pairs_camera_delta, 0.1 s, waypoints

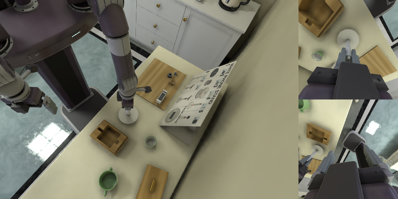R -396 36 615, -9 45 89, -100 -3 -8, 94. L -103 30 829, -10 45 89, -4 -90 44, 19. Base. Camera 1694, 9 -45 -89

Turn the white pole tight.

R: position x=+1 y=+0 z=+0 rotation rx=+0.1 ry=-0.3 rz=+0.0 | L: position x=+0 y=+2 z=+4 rotation rx=-3.5 ry=+15.9 rz=+31.9 grip=+12 | base forward=+0 left=+0 turn_left=+0.0
